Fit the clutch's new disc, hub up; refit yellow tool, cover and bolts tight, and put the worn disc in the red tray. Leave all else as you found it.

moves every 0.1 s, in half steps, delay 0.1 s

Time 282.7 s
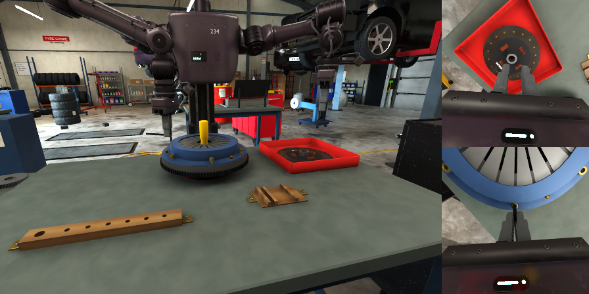C517 R453541428500600499482499402005e390436426 L586521436500600500456500410020e609439505

hold
R499500502499498502500
hold
hold
hold
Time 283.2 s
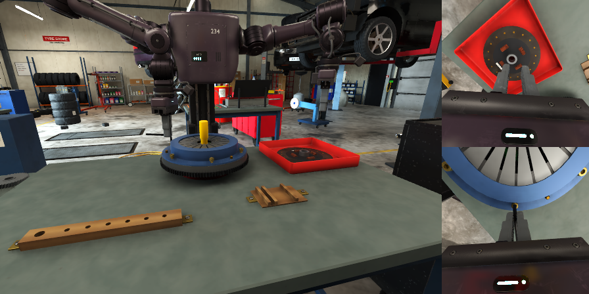C517 R453541428499600499484498401005e388436427 L586521436500600500456500410020e609439505

hold
R498500504500528500500
R499502506500558500500
R501502507500578500500
R503502508500584500540
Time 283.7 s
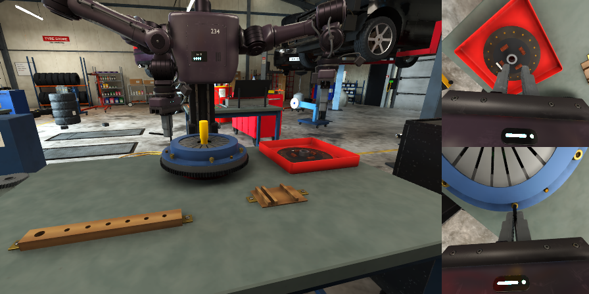C517 R453541429499600499448499414005e388438426 L586521436500600500456500410020e609439505

R501502507500556500540e504504495
R498500504500520500540
R499500502500502500540
R497500501500498500540
R496500503500500500540
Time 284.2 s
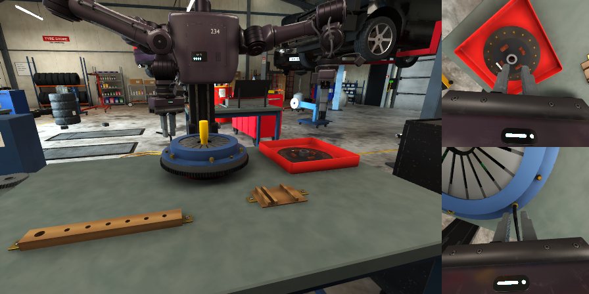C517 R454541429499600499429498430025e388439426 L586521436500600500456500410020e609439505

R496500503500500500540
R499500502500500500540
R499498502500500500540
R499498502500500500540
R499500502498500499540
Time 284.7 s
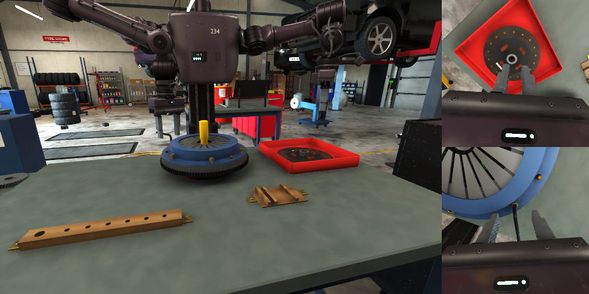C517 R453541429499600499429498430062e389439426 L586521436500600500456500410020e609439505

R497500501499500497527
hold
hold
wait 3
R499498502
hold
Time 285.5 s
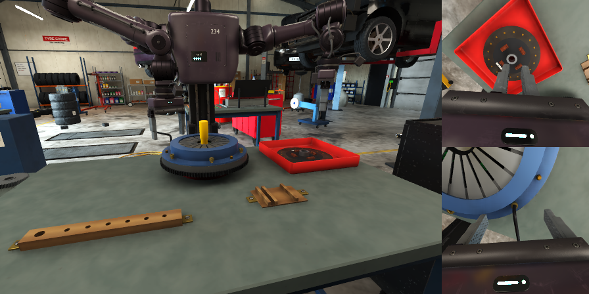C517 R453541429500600499429499430096e388439426 L586521436500600500456500410020e609439505

hold
hold
R514502540503500499500
R528502576506498496500
R532502573504494495500
R532500553501488498500
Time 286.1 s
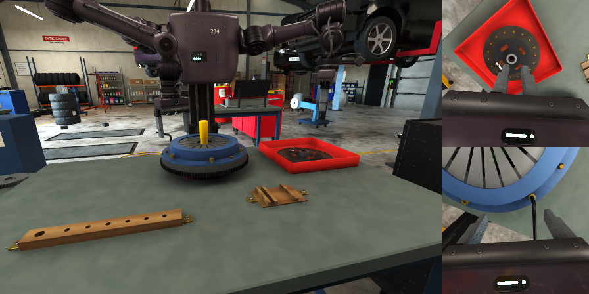C517 R458541441501600502430502428096e393440423 L586521436500600500456500410020e609439505

R548496525500486500500e567492472
R563494499500486500500e570488474
R543496461500486500500e534492490
R511500434501484498500e487494505
R466502442501484498500
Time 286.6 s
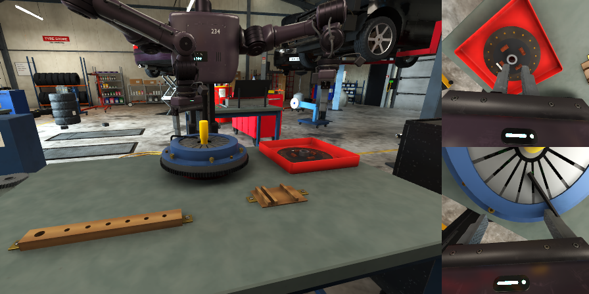C517 R470541438501600502440502420096e406439418 L587521436500600500456500410020e609439505

R433502468498486499500
R425500513498486499500
R438500555500486500500
R476500573500486500500
R516500568499486502500
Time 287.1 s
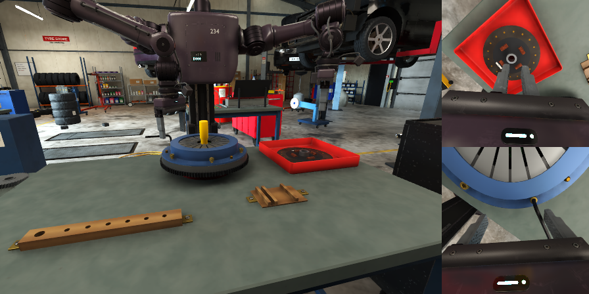C517 R455541439502600502452503412096e390439425 L586521436500600500456500410020e609439505

R550498535499486502500e579492465
R564496500500486500500
R548496461500486500500
R512500437500484500500
R466502442501484498500
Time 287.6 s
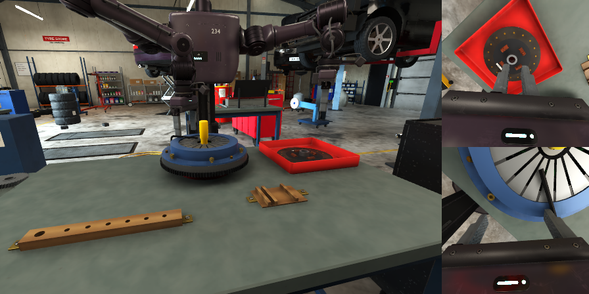C517 R466541438500600502466502406096e403438419 L587521436500600500456500410020e609439505

R430500465501486498500
R422502509498486499500
R437502554498486499500e439520531
R475500570500486500500e481522507
R511500565499486502500
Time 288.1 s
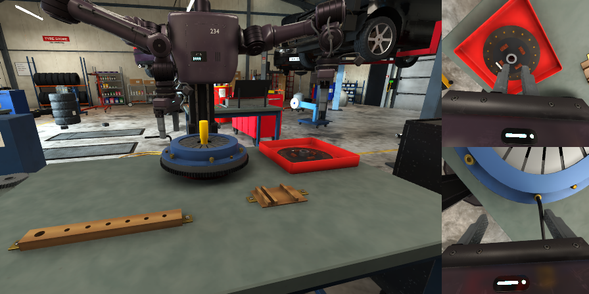C517 R452541443501600502480502402096e386441427 L586521436500600500456500410020e609439505

R535500543499486502500
R544500519502486501500
R535496501
R519494493500496500500
R516496476499486497500
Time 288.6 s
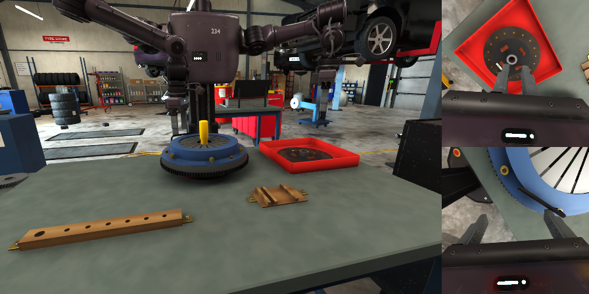C517 R460541448500600502489502401096e398441421 L586521436500600500456500410020e609439505

R512500461501476498500
R500500449500478500500
R480500444500484500500
R453502455498486499500
R429502477498484499500e430496540
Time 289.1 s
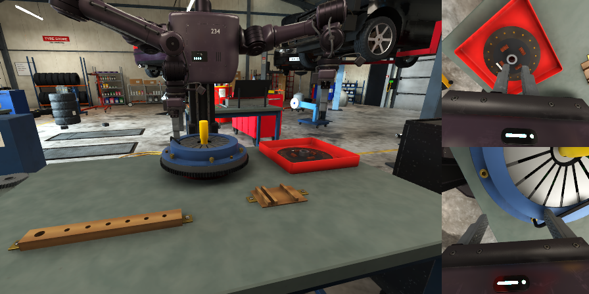C517 R459541435500600502506502400096e396440422 L586521436500600500456500410020e609439505

R426500516500484500500
R443500546500486500500
R471502552500488500500
R498502546500490500500
R512502539500492500500e511542487
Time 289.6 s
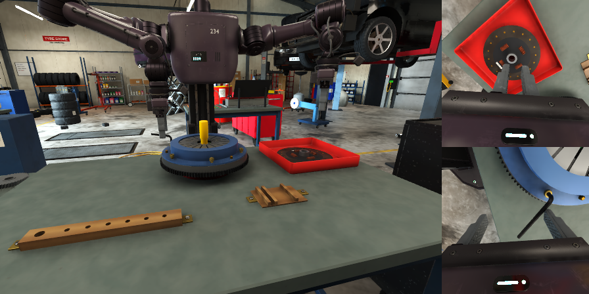C517 R446542442500600502520502402096e380441431 L586521436500600500456500410020e609439505

R524502534e519546478
R532502526500498500500
R533502514
R525500503
R519496493
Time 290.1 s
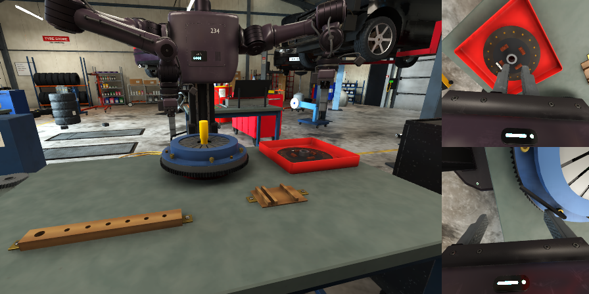C517 R453543448500600502523502403096e388447425 L586521436500600500456500410020e609439505

R519492489
R512492493500500500500
R504496497
hold
hold
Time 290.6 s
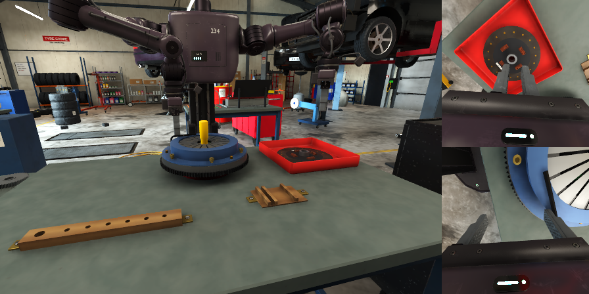C517 R457541446499600502523502403096e393446422 L586521436500600500456500410020e609439505

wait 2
R497500501
hold
R497500501
hold
R497500501
hold
R497500496500492500500
R499500484500470500500
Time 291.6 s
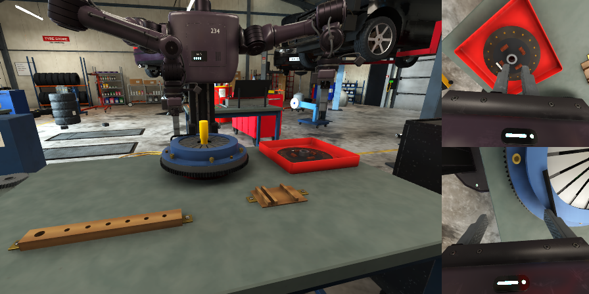C517 R456541446500600502523502403096e392446423 L586521436500600500456500410020e609439505

R498498466500456500500
R493500450500466500500
R483500443500480500500
R462500451500484500500
R443500466498486499500
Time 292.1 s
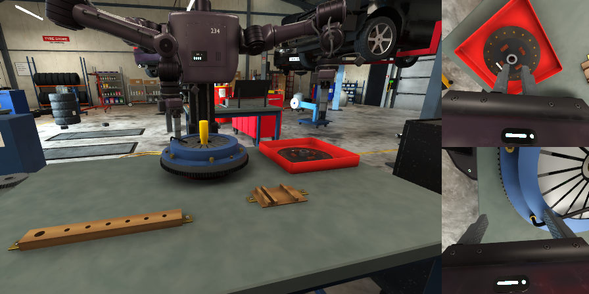C517 R455542436499600502549503413096e388445425 L586521436500600500456500410020e609439505

R440500491498486499500
R457500506500486500460
R498500495498492499460e503492499
R532502480498498499460
R547500471498500499500
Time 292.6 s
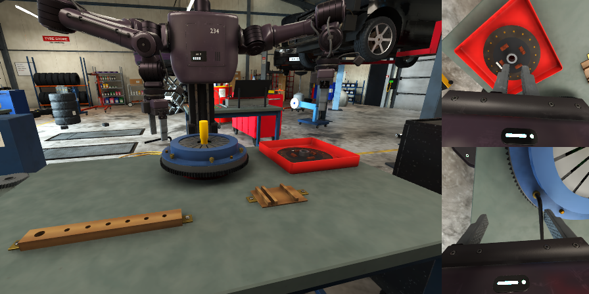C517 R446542430500600501559501419094e380444431 L586521436500600500456500410020e609439505

R543500476498500499460
R528500489499500497460
R515500501500500496460
R515500501498498495460
R515500501499498497460
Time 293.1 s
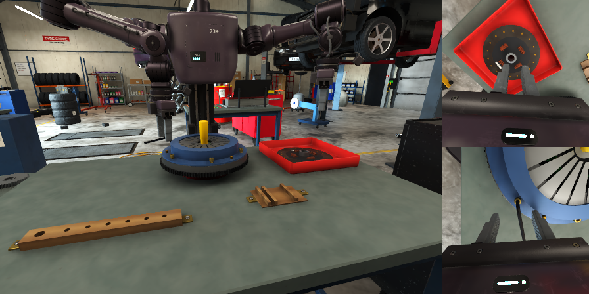C517 R451542426499600501558501418055e385444427 L585521436500600500456500410020e609439504

R510498507501498498460
R503498508501498498469
hold
hold
hold
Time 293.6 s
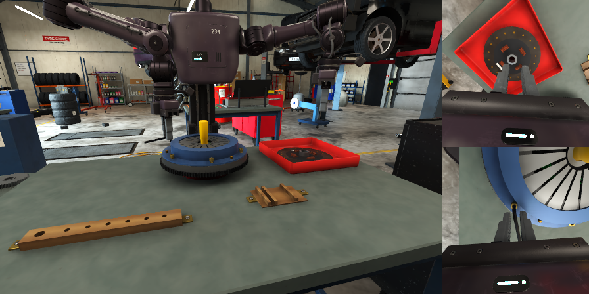C517 R453542426500600500559500419011e385444427 L586521436500600500456500410020e609439505

hold
hold
hold
R496502505499540502500
R497502507497580505500
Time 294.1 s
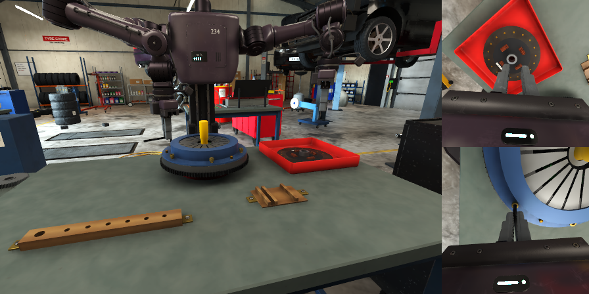C517 R453542426500600500559500419005e385444427 L586521436500600500456500410020e609439505

R497502510497592505500
R498502508499594506500e514502489
R500502509500594504500e513502491
R500502509501594503500e512492494
R501502507500594500500e503490499
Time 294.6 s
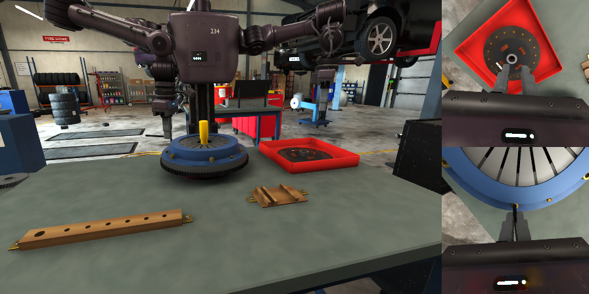C517 R453542428496600501480501402005e387446425 L586521436500600500456500410020e609439505

R502502505500588500500
R501502503499556502500
R500502500499524502500
hold
hold
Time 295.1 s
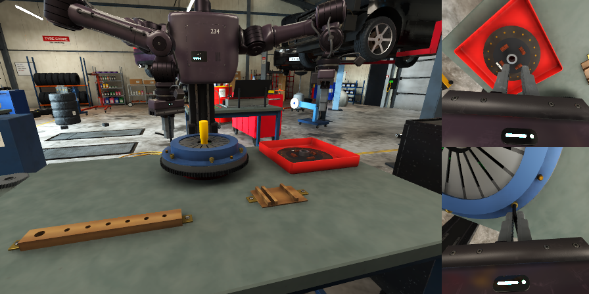C517 R453542429497600504429500429006e388445425 L586521436500600500456500410020e609439505

R498500499498484499500
R498500499498466499500
R498498499500476500500
R498492499
R498474499
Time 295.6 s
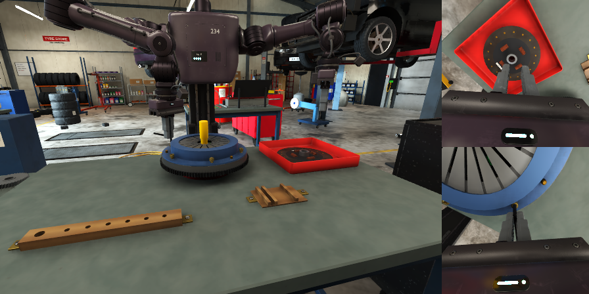C517 R453542429497600503442501419005e388445425 L586521436500600500456500410020e609439505

R501460507498504499500e502464505
R513460546498522499500e519456498
R529468583500540500500e538474485
R549482588502548501500e564492468
R570494576502552501500e599496459
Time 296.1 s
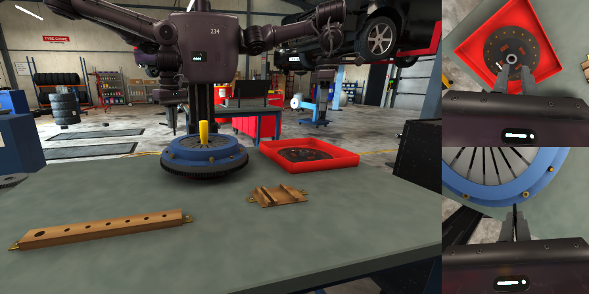C517 R456534438497600503430500429005e391437425 L586521436500600500456500410020e609439505

R587500555500552500500e617482463
R587500535500548500500e611488476
R555498520501530498500e562496490
R515500510501510498500
R495500502
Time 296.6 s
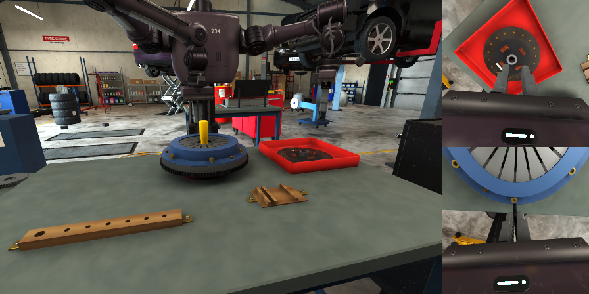C517 R477533451498600504407500464005e418435417 L587521436500600500456500410020e609439505

hold
hold
hold
R502498501
R500498500
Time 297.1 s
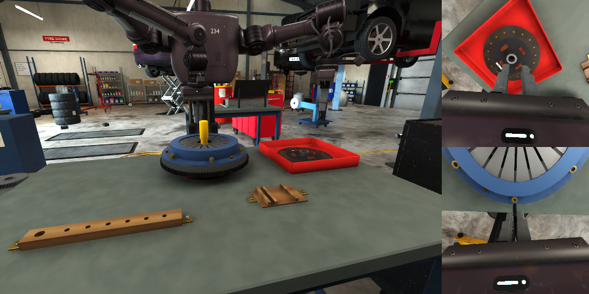C517 R477533451499600504407500464005e418435417 L586521436500600500456500410020e609439505

hold
hold
hold
hold
R498516499518496509500
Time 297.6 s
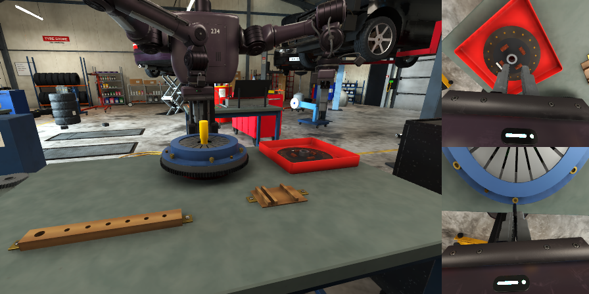C517 R477533451499600504407500464005e418435417 L586521436500600500456500410020e609439505

R499532497535492515500
R499530497530494512500
R499518497514496507500
R497510501505498503500
R499504502
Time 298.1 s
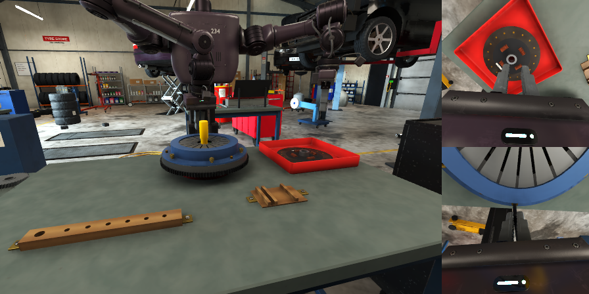C517 R477539450489597524408499460005e420440415 L586521436500600500456500410020e609439505

R501502498
R500502496498500499500
R499502497488498492500
R497502501477496489500
R498502504473504487500
